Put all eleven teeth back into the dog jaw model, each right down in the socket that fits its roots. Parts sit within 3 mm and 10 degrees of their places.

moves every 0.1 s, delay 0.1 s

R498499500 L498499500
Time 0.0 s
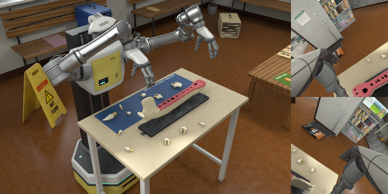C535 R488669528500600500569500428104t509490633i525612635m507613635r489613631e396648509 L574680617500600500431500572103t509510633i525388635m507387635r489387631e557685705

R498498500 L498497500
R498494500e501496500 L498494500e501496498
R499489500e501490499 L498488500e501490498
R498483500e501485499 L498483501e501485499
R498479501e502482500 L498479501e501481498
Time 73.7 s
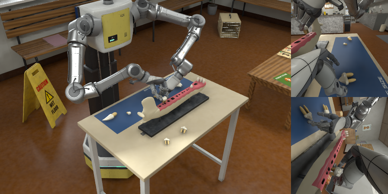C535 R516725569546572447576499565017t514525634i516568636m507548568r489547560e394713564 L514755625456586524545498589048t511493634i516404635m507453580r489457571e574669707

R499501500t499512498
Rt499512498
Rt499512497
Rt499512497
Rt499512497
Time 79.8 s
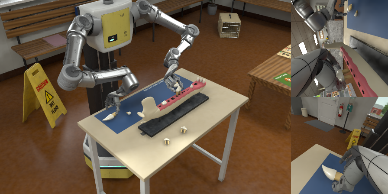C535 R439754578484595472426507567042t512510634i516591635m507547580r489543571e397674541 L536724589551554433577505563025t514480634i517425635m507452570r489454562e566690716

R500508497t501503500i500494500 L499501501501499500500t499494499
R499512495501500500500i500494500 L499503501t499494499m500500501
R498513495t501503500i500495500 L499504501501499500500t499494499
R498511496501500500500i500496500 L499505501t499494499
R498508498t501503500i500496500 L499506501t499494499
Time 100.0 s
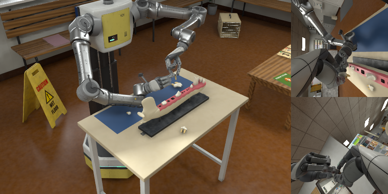C535 R528702591592469526510455411006t516532633i517562635m507547572r489545564e412706560 L531700593513571431599497516004t516466634i517440635m507452575r489456567e576656712

Rt499500500i499500500 Lt501488496m500500497r500499497
R499498501t497485502i498518503m500500502r500499503 L499498500t501488497m500500497r500499497
Rt494468501i498538502m500498505r500499506
R499497500t494465499i498541499m500500507r501499507 L499498501t501488497m500500497r500499498
Ri501526497 L498498501t501488496
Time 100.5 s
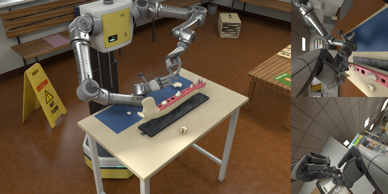C535 R528702591592470526510455411031t513517636i516582638m507547574r489544567e412706560 L531700593513571431599497516004t516466634i517440635m507452571r489455562e576656712

R499498501i501510498m500501503 L498497501t501488496m500499498r500499499
R499498501 Lt501488497r500499499
Rm500500501 L499498500t501488497
R495499499 L502496502501501500500t501489497
R488502497 L506491506501503500500t501488497
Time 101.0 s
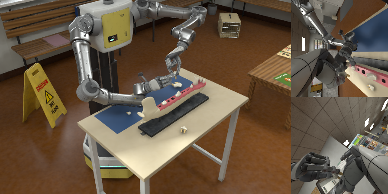C535 R528701591592470526510455411067t509494633i516608635m507547580r490544571e412705560 L531699593513571431599497516004t516466634i517439636m507451568r489454560e576656712

R478501505497496503500 L512489509499506498500t501488497
R468495522492491509500 L519491511497509497500t501488497
R469494533489484515500e473465474 L521495511495510496500t501488497
R480498536489478519500e485454471 L517500508495510496500t501488497
R493504534489474520500 L515506505496509495500t501488497
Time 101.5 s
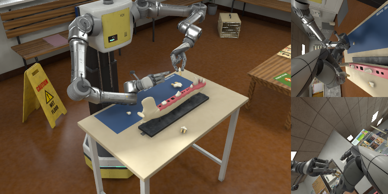C535 R517701598590484540527449418067t509494633i516608635m507547580r490544571e401698552 L538695598507568427600493504004t516466634i517439636m507451568r489454560e577652718

R501509532490472520500 L514509503496508495500t501488497
R505512531490470518500 L513510502497508496500t501488497
R508515531489469516500e542443485 L511510502499508495500t501488496
R513519531487469514500e560441493 L510511502501508495500t501488496
R517522533485469512500e577440505 L510513501502509495500t501489497
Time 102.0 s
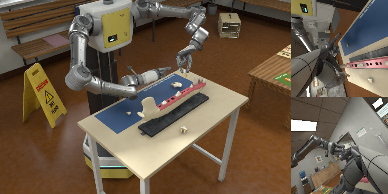C535 R515708617558521579577454455067t509494633i516608636m507547580r490544571e410672542 L546699599501563422598485488004t516466634i517439636m507451568r489454560e576657719

R520525534482470508500e585444518 L510514501504509495500t501489497
R522527536478472504500e585454531 L510515501507509495500t501489497
R522528538474475501500e578464540 L509515500510510495500t501488497
R522529538471479497500e569471545 L507515499513511495500t501488497
R520528537469485494500 L505515499515510495500t501488497
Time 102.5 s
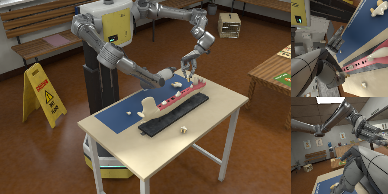C535 R524724637510554583590459516067t509494633i516608636m507547580r490544571e451648553 L552708600492570429593479469004t516466634i517439636m507451568r489454560e576658711

R518527535467490492500 L504514499515510496500t501488497
R517524533466495491500 L503512499516510497500t501488497
R516523532466498491500 L502512499516509497500t501488497
R513522530466501492500 L501510500516509497500t501488496
R511520528465503493500 L500510502515509498500t501488496
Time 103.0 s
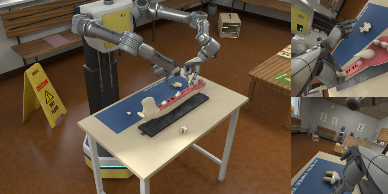C535 R535741654509591540578469554067t509494633i516608636m507547580r490544571e472644572 L554717600485587453583486447004t516466634i517439636m507451568r489454560e574658693

R510517526466504495500e520528532 L498508504515509498500t501489496
R509514526465505497500 L496506507514509498500t500489497
R506512521471504499500 L495506508511508498500t501489497
R502511512481501501500e517503535 L495507507506505498500t501489497
R499507503491500501500 L495506503t501488497
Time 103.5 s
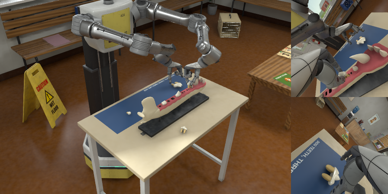C535 R541751665516597481580499560067t509494633i516608636m507547580r490544571e484653593 L554722604480596479573500431004t516466634i517439636m507451568r489454560e569657678

R497502499497500500500 L497503500501500499500t501488497
R498500499499500500500 Lt501488497
Lt500489497
Lt500489497
Lt500488497
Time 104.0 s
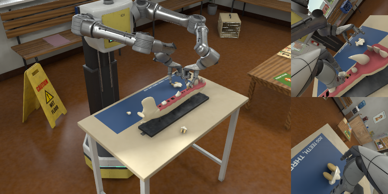C535 R541753665515595473580505560067t509494633i516608636m507547580r490544571e486655597 L553724605481597482571501430004t516466634i517439636m507451568r489454560e568658677

Lt500488497
R497498500 L497499500t500488497
R497498501 Lt500488497
R498499501 L498498501t500488496
Lt500488496
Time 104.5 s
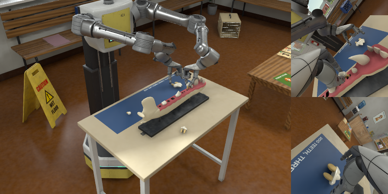C535 R541753665515595473580505560067t509494633i516608636m507547580r490544571e486654597 L553724605481597482572501430004t516466634i517439636m507451568r489454560e568658677

Lt500488496
R498500500t500503501i500498500 Lt500489497
R499505497t501507501i500495500e495513493 L498501499503497501500t500489497
R501511495501501499500t501506500e491527490 L498502498505494502500t500489497
R502515493i500496500e489531490 L498503497505494502500t500488497
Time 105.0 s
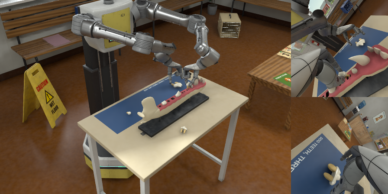C535 R541754665515595472580505560063t510497634i516605636m507547580r490544571e485657596 L553724605481597483573502431004t516466634i517439636m507451568r489454560e568658677

R502514494t500503500i500496500e489527491 L498504498504495502500t500488497
R500511496500500499500t501505500i500496500e493520496 L498507500503497501500t500488497
R500508498t501505500i500496500 L498509501t500488497
Rt501504500i500496500 L498509501t500488497
Rt501505500i500496500 L498509501t500489497e497503495
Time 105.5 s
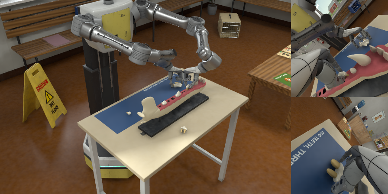C535 R543761662516595473580503559051t511505634i516598636m507547580r490544571e481668593 L553728604479597488577509437004t516465634i517439636m507451568r489454560e567661674

Rt501505500i500496500 L498507500t500489497
R498499500t501504500i500496500 L498503500t500489496
Rt501504500i500496500 L498501500t500489496
Rt501504500i500501500 Lt500489497
Rt500502500i500498500 L499500501t500489497
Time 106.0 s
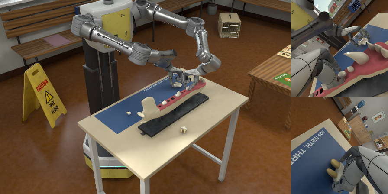C535 R543761662516595473580503559043t512511634i516593636m507547580r490544571e481669593 L553731604479597488577508437004t516466634i517439636m507451568r489454560e566662674

Rt500505500i500493500m500500498r500500498 Lt500489497
Rt500509500i501487500m500500496r500500497 Lt500489497
Rt500510500r500500497 Lt500489497
Rt500512499m500500497r499500497 Lt500489497
Rt500512499m500500497r499500497 Lt500489497
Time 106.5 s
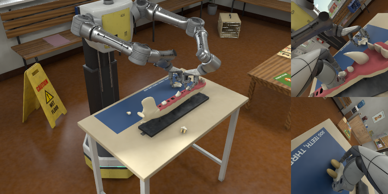C535 R543761662516595473580503559041t512511634i516591636m507547577r490544569e481669593 L553731604479597488577508437004t516466634i517439636m507451568r489454560e566662674

R499499500t500512499m500500497r500500497 Lt500491498i501509497
R499495500t500511499m500500497r500501497 Lt500497499i500503499
R498488499500499499500t500511499m500500497r500501497 Lt500501500i500499500
R496476495501493497500t500511499i500489499m500500497r500501497 L498498500
R494466489501487495500t500511499m500500497r500501497 L498497500t500501500i500499500
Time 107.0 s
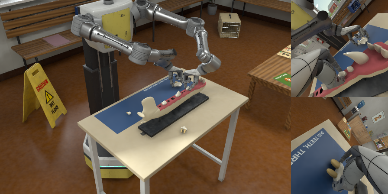C535 R543759662516595473580503560041t512512634i517591636m507547572r489545564e481667592 L553731605479597488577508437006t516467634i517438636m507451568r489454560e566662674

R491463482502484494500t500511499m500501497 L498497500t500501500
R490465478502483494500t500511499r500501498 Lt500503500i500497500
R489467475502482495500t500511499 L498497500t499506500i499492500m500501503r500501503
R489468474502482495500t500511499e489444481 L499496501500499500500t499509500i499488500m500501504r500502506
R489468472502483495500t500511499e488441486 L500488502500498501500t498511500i499487500m500501508r500503507
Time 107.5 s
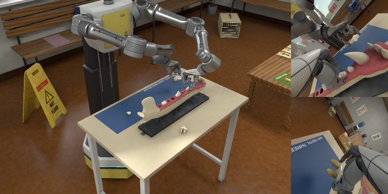C535 R540741653533593483559493580041t512512634i516591635m507548568r489546560e475648577 L553730604479597488577509437011t515470634i517434636m507452569r489454561e566661674

R489469472502484495500t500511500e486444489 L501479502501496504500t498511500i500488500m499500505r500501506
R488470472502485495500t500511500 L501468503505487512500t498511500i500489500m499499504r500500505
R489469470502485496500t500511499 L502458505510479520500i500492500m500500502
R489471471502485496500t500511499 L501459507513476525500m500501504r500500502
R490470471501485496500t500511499 L500462508515477528500t500499500e501503503
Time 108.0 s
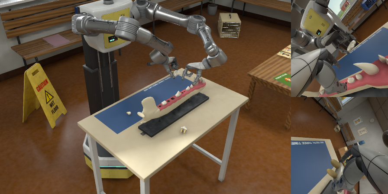C535 R535725638545589498532485594042t512512634i516591635m507548568r489546560e467621570 L553717606466593490585526454037t512487634i516415636m507452577r489456570e568658677

R489470471501486496500t500511499i501489500 L498465507516480529500
R489470470501488496500t500511499 L495466506517482530500e499521507
R489470470501488497500t500511499 L491470506518485531500e496538513
R490470471501489497500t500511499 L487475508518488531500e494548517
R490469472501490497500t500511499 L479483507517490531500e490554522
